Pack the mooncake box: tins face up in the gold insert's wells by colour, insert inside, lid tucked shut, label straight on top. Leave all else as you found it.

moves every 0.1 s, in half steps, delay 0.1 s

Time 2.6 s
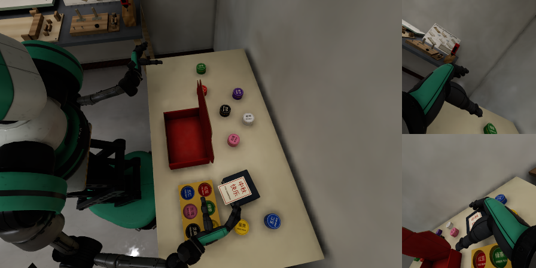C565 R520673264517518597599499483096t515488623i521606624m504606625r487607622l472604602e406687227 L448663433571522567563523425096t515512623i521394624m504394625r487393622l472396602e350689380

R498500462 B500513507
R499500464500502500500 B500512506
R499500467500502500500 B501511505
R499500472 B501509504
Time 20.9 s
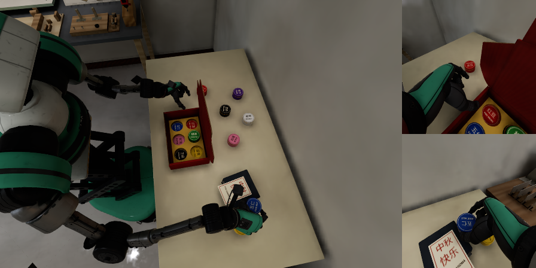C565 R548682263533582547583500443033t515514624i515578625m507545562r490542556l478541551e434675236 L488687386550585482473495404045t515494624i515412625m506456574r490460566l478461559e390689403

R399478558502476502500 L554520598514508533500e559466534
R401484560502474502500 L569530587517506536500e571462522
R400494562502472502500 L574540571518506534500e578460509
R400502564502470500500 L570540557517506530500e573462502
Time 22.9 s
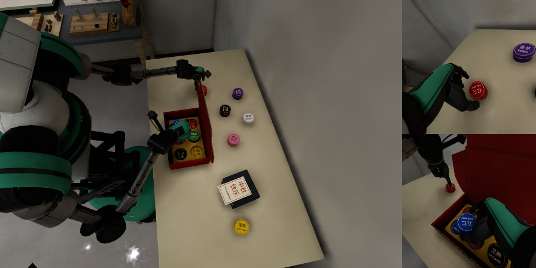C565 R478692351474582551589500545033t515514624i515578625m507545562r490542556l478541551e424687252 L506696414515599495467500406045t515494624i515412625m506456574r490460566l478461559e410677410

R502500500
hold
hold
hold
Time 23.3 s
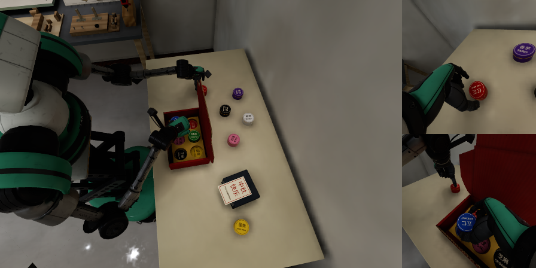C565 R478692354473582551588500547033t515514624i515578625m507545562r490542556l478541551e425688254 L506696414515599495467500406045t515494624i515412625m506456574r490460566l478461559e410677410

R495512513 L504516499
R493526525 L509532496t500497500i500502500
R493540523 L507544495t500495500i500504500
R498544510 L504540499i500504500
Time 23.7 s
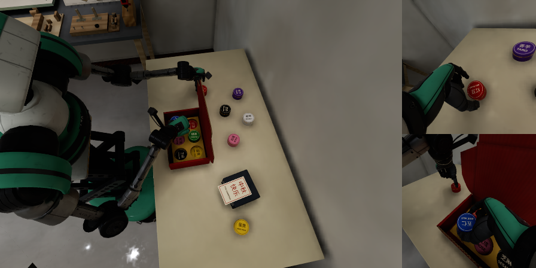C565 R477695356473582551588500547033t515514624i515578625m507545562r490542556l478541551e424688255 L507699414515599495467500406045t515494624i515412625m506456574r490460566l478461559e410678410

R500540502 L500530500t500496500i500504500
R498534500 L500516500t500496500i500505500
R498526500 Lt500496500i500505500
R500522500t501511499i501488499r500501500 Lt500497500i500505500
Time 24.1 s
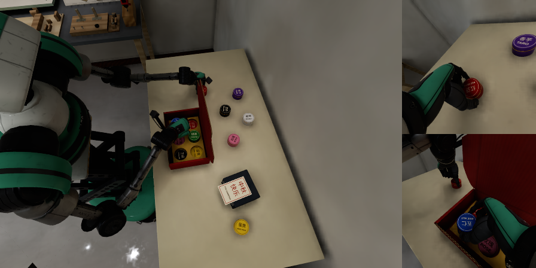C565 R477703358473582551588500547033t515514624i515578625m507545562r490542556l478541551e421689255 L507706414515599495467500406037t515488624i515417625m506456574r490460566l478461559e409679409

R500512500t500504500i500496500 L498500500t500501500i500501500
R500504500t500499500i500501500r500499500 Lt501495500i501506500m500500499r500500499
Rt500499500i500501500r500499500 Lt501489499i501511499m500500497r500500497l501499498
Rt500498500i500502500 L500500500t501485498i502514498
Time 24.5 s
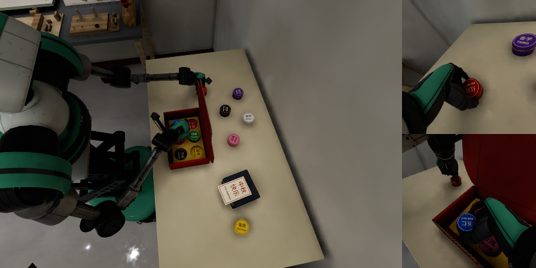C565 R477706358473582551588500547035t515512625i515579626m507545562r490542556l478541551e421690255 L507706413515599495467500406035t515488624i515420626m506456574r490460566l478461559e409679409

Rt500498500i500502500 Li501513498m500500497r500500497l501499497
Rt500497500i500502500 Lt500484498i501515498m500500497r500500497
Rt500499500i500502500m500499502r500500502l500499501 Lm500500497l500500498
Rm500499507r500500504l500499503 Lm500500497r500500497l500500498
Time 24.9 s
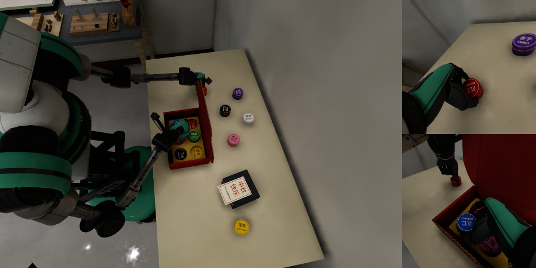C565 R477706358473582551588500547039t515510625i515582626m507545562r490542556l478541551e420690255 L507706413515599495467500406032t515486624i515422625m506456569r490460562l479460556e409679409

Rm500499508r500499503l501498506 Lt501484498m500500497l500500498
R500494500m500499507r500499506 L500498500
R500468500m500500505l500500502 L500492500m500500497r500499497l500499498
R499438496500500498500r500500504l500500502 L500482500
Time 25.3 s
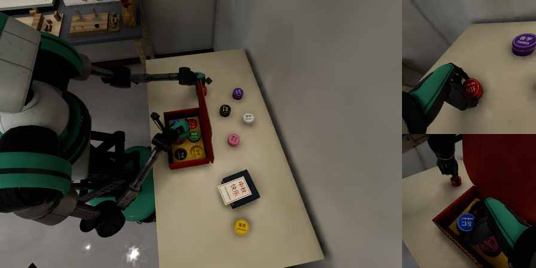C565 R477706358473582551588500547038t515510625i515583626m507543571r490540562l479539556e421690255 L507706414515599495467500406032t515486624i515421625m506456566r490460559l479460554e409679409

R495420483506500489500m500500502r500500502 L500464500
R492420466512500478500t500497500i500504500r500500502l501499503 L498450500m500499498r500499499l500499499
R491430453518502471500t500496500i500505500l501500502 L490442500500504500500
R490440447521502467500r500500501 L478440500500506500500
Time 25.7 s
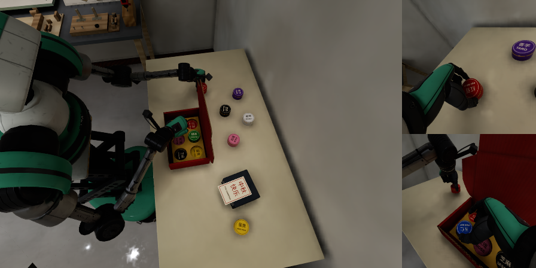C565 R476690353481581555588489546040t515509625i515585626m507543574r490540565l479539559e421689252 L507699413515599495467500406033t515486624i515421625m506456563r490458557l478459552e410678409

R488448447521502465500 L465442499500508500500r499499499l500500499e485492524
R490452447521500465500 L454446495500510500500e478496528
R490454447521502465500 L444456483500516502500
R492456446521502465500 L441470470500518502500
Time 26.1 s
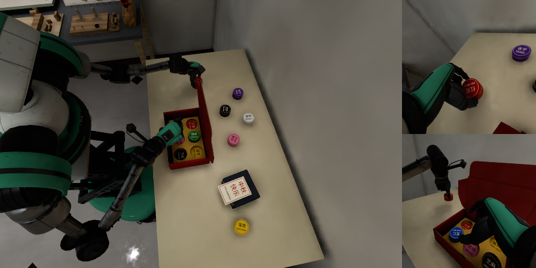C565 R475679343501575566582462542044t515506625i515588626m507543574r490540566l479539559e411687238 L499688413515599494461501408033t515486624i515421625m506455563r490458556l478458551e408677413

R496452446519502465500 L448480453500516502500
R504450448519500465500 L461490439500512500500
R518444449516500462500 L473498428500508500500
R536436452512498462500 L483504421
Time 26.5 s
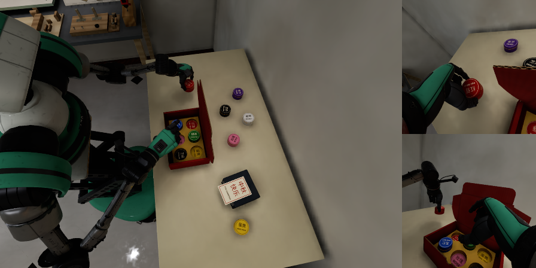C565 R475669333519563575570437535044t515506625i515588626m507543574r490540566l479539559e402680224 L489684403514599493452501412033t515486624i515421625m506455563r490458556l478458551e402679415

R557428458505496464500 L491508419
R574426467498496467500 L500512418
R584428476492496470500 L504514419e516522428
R589430485487496475500 L506514420498498502500e509532400
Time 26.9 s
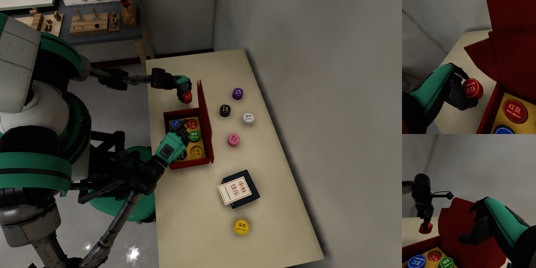C565 R488654325532555577551422535044t515506625i515588626m507543574r490540566l479539559e412666213 L488686387514599493451501413033t515486624i515421625m506455563r490458556l478458551e405682408

R591436491484496479500e592404487 L502514425498496502500e505528399
R591442495483496482500e580428506 L503512431500496500500e506518420
R594444500480496486500e572468528 L506512436500496498500e506508436
R597442507478496488500e574496551 L506512436500496498500e507504444
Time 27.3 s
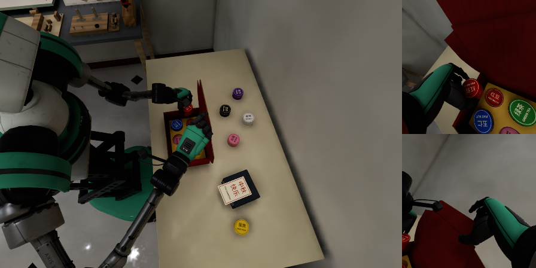C565 R506641323537559572538420546044t515506625i515588626m507543574r490540566l479539559e430648210 L489689372514599493453500412033t515486624i515421625m506455563r490458556l478458551e406687389

R599444513476494489500e579504566 L505510454e506500460
R605450514475496491500e583494575 L502506478
R608464519474498497500e584480584
R612482524471500502500e580466589
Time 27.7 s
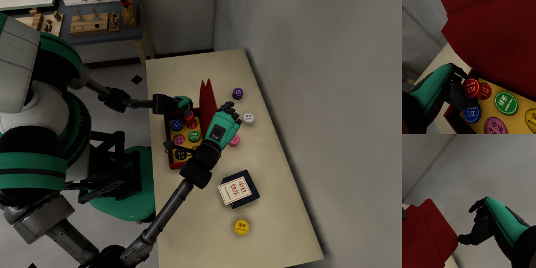C565 R528631324540567563532426559045t516506625i515588626m507543574r490540566l479539559e446647222 L490691364514599493454500411033t515486624i515421625m506455563r490458556l478458551e407688381

R601512526471502513500
R584542527473506523500
R562572524479510533500
R542586523485514536500
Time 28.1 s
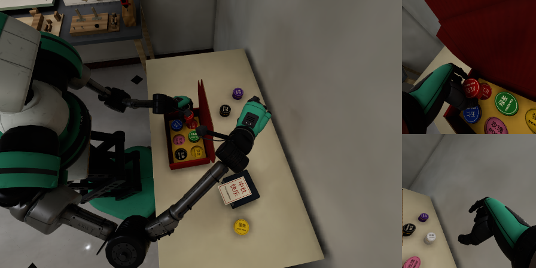C565 R547635329532581549540442571045t515506625i515588626m507543574r490540566l479539559e460640239 L490691364514599493454500411033t515486624i515421625m506455563r490458556l478458551e407688381

R523598519489514537500
R511602518491514537500
R503604517493514537500
R499604516495516538500e504514531
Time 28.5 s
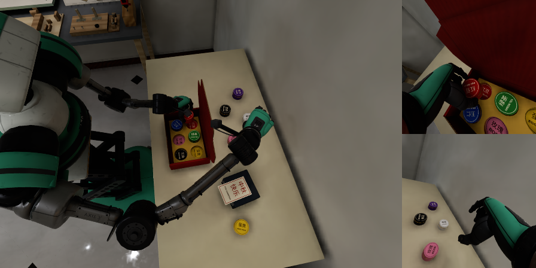C565 R551655332513591540559460570045t515506625i515588626m507543574r490540566l479539559e463640249 L490691364514599493454500411033t515486624i515421625m506455563r490458556l478458551e407688381

R493606513497516536500e501516527
R489606512499516536500e499520526
R486606511499516536500
R484606511499516536500
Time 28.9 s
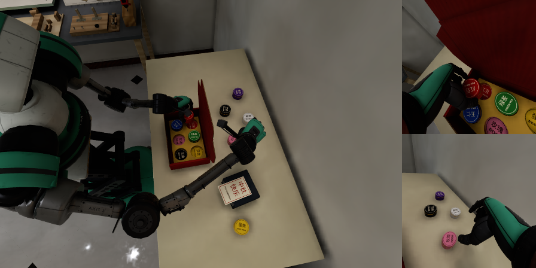C565 R549676335493592539575479563045t515506625i515588626m507543574r490540566l479539559e464643255 L490691364514599493454500411033t515486624i515421625m506455563r490458556l478458551e407688381

R482602511499514535500
R482594509500514533500
R487564506500510522500
R493528503
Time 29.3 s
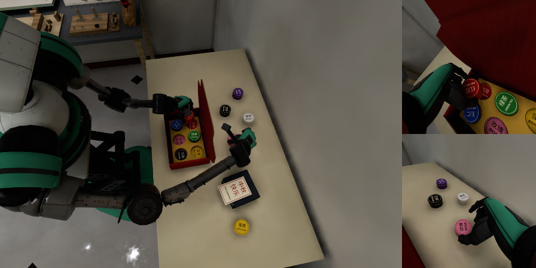C565 R544696337475588540583499555045t515506625i515588626m507543574r490540566l479539559e463649263 L490691364514599493454500411033t515486624i515421625m506455563r490458556l478458551e407688381

hold
R500498500500500500500
R500498500
hold
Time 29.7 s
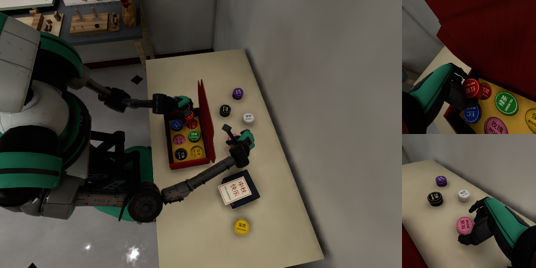C565 R544698337473587541584500554045t515506625i515588626m507543574r490540566l479539559e463649265 L490691364514599493454500411033t515486624i515421625m506455563r490458556l478458551e407688381

hold
R500510502511510506500 L516512493
R501524506522518512500t500502500i500498500 L529526487
R501542504520516512500t500504500i500496500 L527540489
R501546504511508506500t500504500i500496500 L511544494
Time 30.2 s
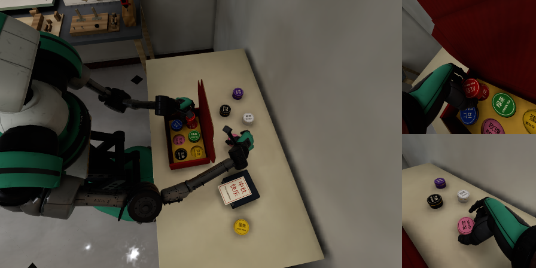C565 R544700338473583548587500549044t515506625i515588626m507543574r490540566l479539559e462652265 L493693363514599493454500411033t515486624i515421625m506455563r490458556l478458551e408687380

R500536502t500504500i500496500 L500542500
R498520502t500503500i500495500 L498534502500500500500
Rt500503500i500495500 L498526502
R500502500t500503500i500495500 L500522500t501488499i501511499
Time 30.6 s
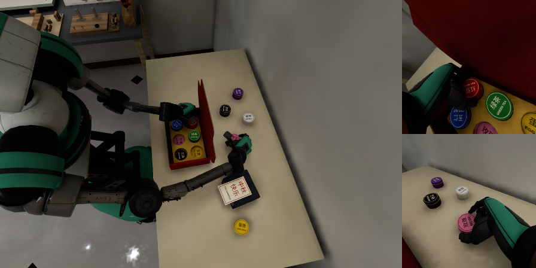C565 R544707339472580553589500546037t515510625i515582626m507543574r490540566l479539559e461654268 L494702363514599493454500411033t515486624i515421625m506455563r490458556l478458551e406689380

Rt500503500i500501500 L500512500t500496500i500504500
Rt500501500i500498500 L500504500t500501500i500499500
Rt500507499i501492499m500500499r500500499l500500499 Lt500501500i500499500
Rt500512499i501485498m500500497r500500497l500500497 Lt500502500i500498500
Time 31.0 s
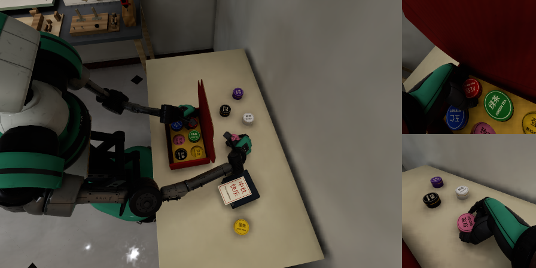C565 R544708339472580553589500546034t515512625i515580626m507543574r490540566l479539559e461654268 L494705362514599493454500411035t515487624i514420626m506455563r490458556l478458551e405689380

Rt500513499i501485498 Lt500502500i500498500
Rt500515498i501484498m500500497r500500497 Lt500503500i500497500
Rm500500497r500500497l501501498 Lt500502500m500501502r500501502l500501501
Rt501516498m500500497l501501498 Lt500501500m500501506r500501504l500501504
Rm500500497r500500497l501501498 Ll500501503
